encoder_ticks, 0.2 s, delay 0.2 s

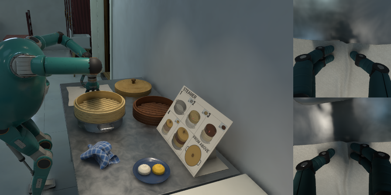R joints 108 38 -95 104 -94 69 93, 427 -12 17, 1 0 -100, -100 6 -1, 33, tips 0 -24 145, 12 26 146, -12 25 146. L joints 85 79 -79 115 -98 71 54, 439 282 17, 0 0 -100, 100 -5 0, 34, tips 0 26 145, 12 -25 146, -12 -25 146. Torso joints 416. Base. Camera 188 -1546 764, 35 84 -42, 93 -36 6
3281,2481,972,3227,976,2833,3109,33,0,-24,145,12,26,146,-12,25,146,3012,2952,1155,3358,938,2852,2661,34,0,26,145,12,-25,146,-12,-25,146,416,0,0,2048

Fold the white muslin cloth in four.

3279,2480,970,3225,974,2832,3109,21,0,-17,146,12,21,146,-12,19,147,3009,2950,1153,3355,936,2849,2660,22,0,20,146,12,-20,146,-12,-19,147,416,0,0,2048
